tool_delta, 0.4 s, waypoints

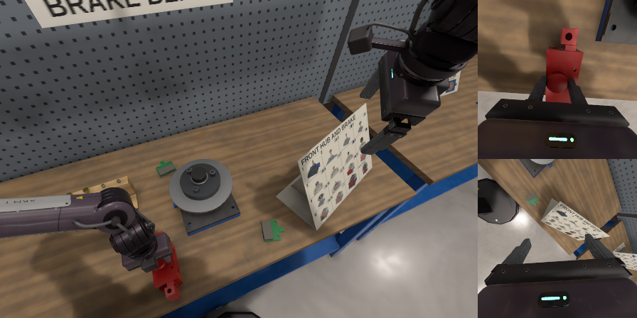R 235 265 311, 0 96 29, 19 -28 94, 110. L -232 686 179, 0 100 0, 92 0 38, 44. Base. Head 0 50. Camera 787, 0 77 63, 100 0 0

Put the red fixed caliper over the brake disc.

R499499500500500500500 L495510491499500513490 B500500500
